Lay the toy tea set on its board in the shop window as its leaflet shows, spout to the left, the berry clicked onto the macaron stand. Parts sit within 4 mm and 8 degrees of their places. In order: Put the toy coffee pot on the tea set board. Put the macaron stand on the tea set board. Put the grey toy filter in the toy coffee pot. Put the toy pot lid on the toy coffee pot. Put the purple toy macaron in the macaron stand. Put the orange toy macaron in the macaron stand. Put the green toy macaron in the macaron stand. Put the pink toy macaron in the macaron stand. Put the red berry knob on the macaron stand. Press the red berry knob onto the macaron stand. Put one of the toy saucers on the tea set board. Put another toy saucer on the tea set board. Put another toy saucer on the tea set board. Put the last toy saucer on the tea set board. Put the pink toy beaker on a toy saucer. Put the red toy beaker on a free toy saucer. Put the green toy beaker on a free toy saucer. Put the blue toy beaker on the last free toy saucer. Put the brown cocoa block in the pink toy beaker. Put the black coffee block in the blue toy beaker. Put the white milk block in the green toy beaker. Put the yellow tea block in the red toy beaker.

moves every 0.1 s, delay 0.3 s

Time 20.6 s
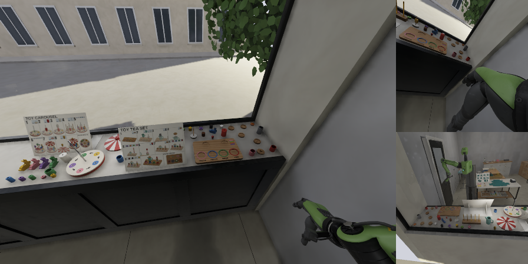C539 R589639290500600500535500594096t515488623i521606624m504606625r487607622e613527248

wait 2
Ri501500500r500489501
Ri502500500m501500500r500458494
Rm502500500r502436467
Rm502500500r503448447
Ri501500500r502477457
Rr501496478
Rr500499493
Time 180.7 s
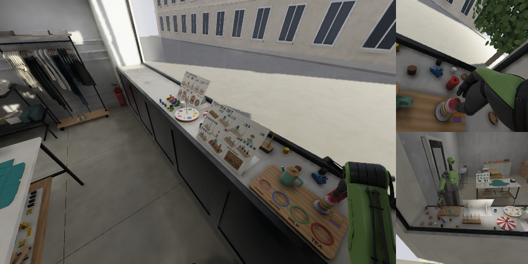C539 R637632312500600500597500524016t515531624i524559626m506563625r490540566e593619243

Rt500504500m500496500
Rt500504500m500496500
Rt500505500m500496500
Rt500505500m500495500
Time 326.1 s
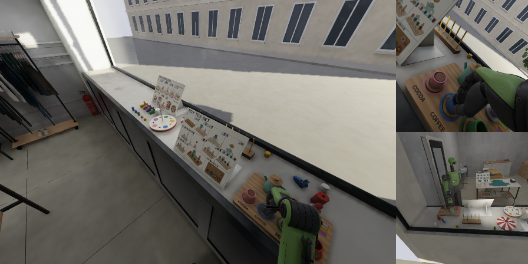C539 R573650308500600500543500590030t516524625i523568625m507569626r490543555e548642227

Rt499497500r500497507
Rr500499506
Rr500500505
hold
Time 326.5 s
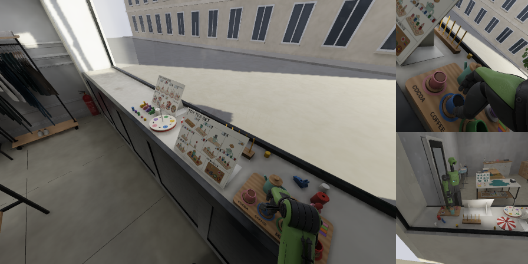C539 R573650308500600500543500590042t516519625i524575626m507575626r490541560e548642227

R501499500
R507495501500503500500
R515490502500507500500
R526484503500511500500
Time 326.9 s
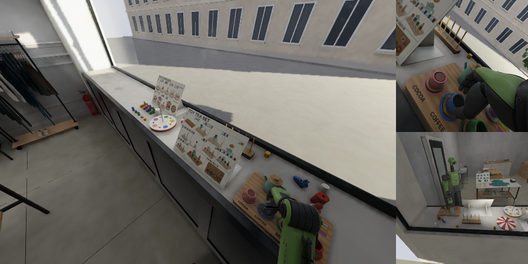C539 R573650308500600500543500590043t515518625i524576626m507576626r490540566e548642227

R533480505500514500500
R538477505500517500500
R539475505500518500500
R541475505500518500500
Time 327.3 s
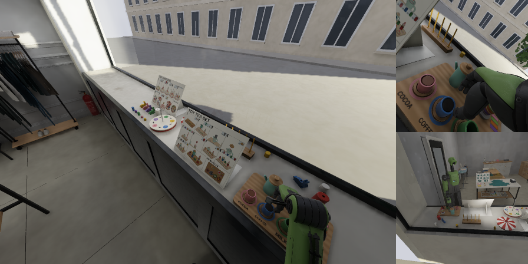C539 R581645309500600500553500585043t515518625i524576626m507576626r490540566e554641230

R542478507500518500500
R546485510500517500500
R549494513500515499500
R551505516500512499500
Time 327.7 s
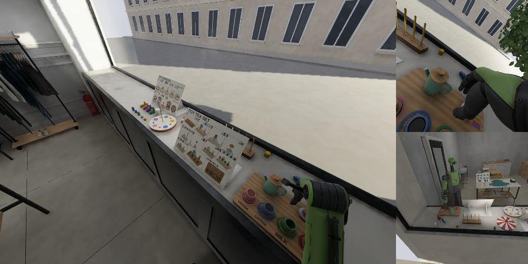C539 R597635311500600500573500568043t515518625i524576626m507576626r490540566e570635237

R550513519500510499500
R549517520500508500500
R548517520500506499500
R548517520501504499500
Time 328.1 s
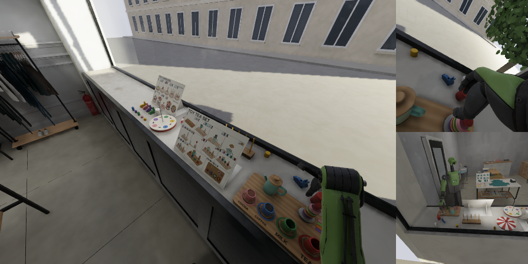C539 R617634317500600500585500552043t515518625i524576626m507576626r490540566e581627244

R548517520501503499500
R548517520
R546517519
R540516517
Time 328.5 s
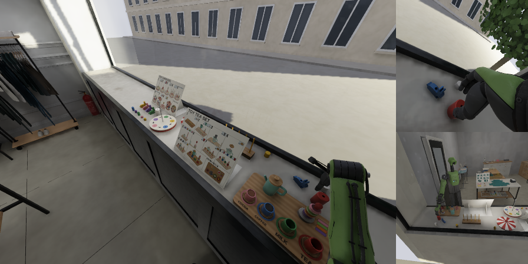C539 R637641326499600500590501544043t515518625i524576626m507576626r490540566e587620250

R533515514501498499500
R522513509501497499500
R513511505
R506508502500498499500
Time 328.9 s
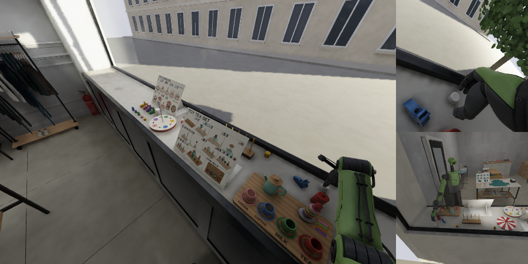C539 R655648334499600500590501544043t515518625i524576626m507576626r490540566e592610260

R502504501
hold
hold
hold
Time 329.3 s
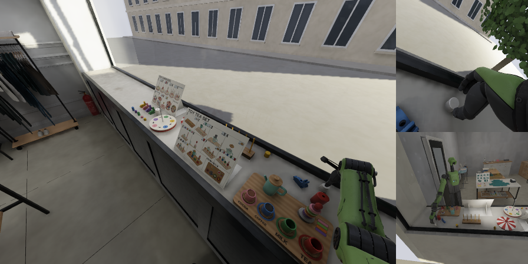C539 R660652336500600500589501546043t515518625i524576626m507576626r490540566e594604265

R500511500500499500500
R500521500500498500500
R500523500
R500517500501498500500
R500510500
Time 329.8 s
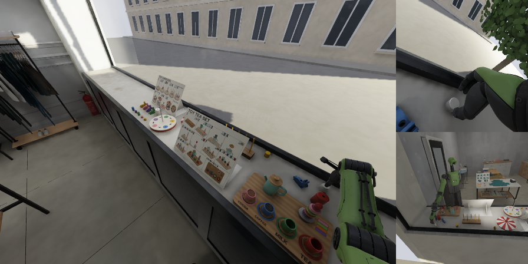C539 R660653336500600500588500547043t515518625i524576626m507576626r490540566e594604265

hold
R500500500500500500500
hold
hold
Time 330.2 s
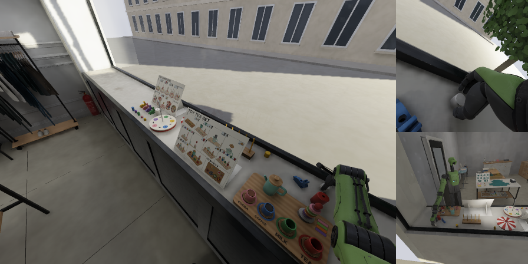C539 R660661336500600500587500549043t515518625i524576626m507576626r490540566e593604266

Rt500506500i500495500m500494500
hold
Ri500495500m500494500
Rt500505500i500494500m500494500
Rt500504500i500495500m500494500
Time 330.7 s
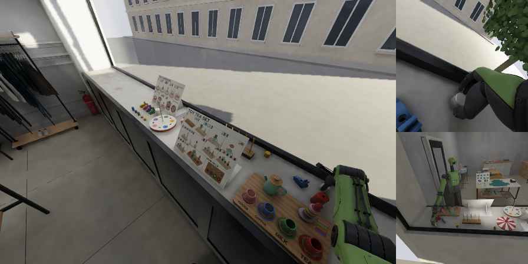C539 R660661336500600500587500549038t515520625i524573626m507573626r490540566e593603266

Rt500505500i500494500m500494500
Rt500500499i500494500m500499499
Rt500504499i500498500m500497499
Rt501510498i499497499m499495498r500500499
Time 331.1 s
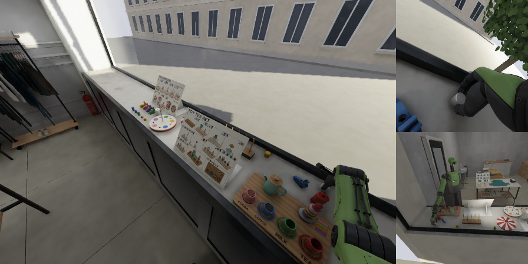C539 R660661336500600500587500549027t515525625i524567626m507567626r490540566e593603266

Rt501515497i499497498m499494498r500500497
R499496500t501512497m500495498
R498489500500501500500t501510498r500500497
R495479498500502500500r500500497
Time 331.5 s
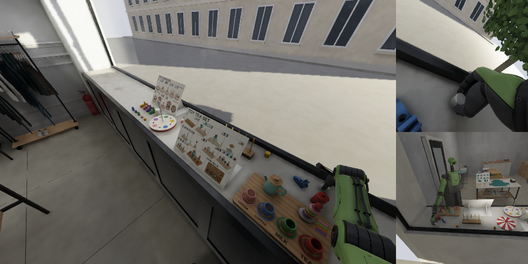C539 R660661336500600500587500549025t515525625i523566626m506566626r490540565e593603266

R488470496500503500500
R478465493500503500500t500510498i500495499r500500497
R469462491500502500500t500512497m499494498r500501497
R463464488t500513497i499494499m499493498
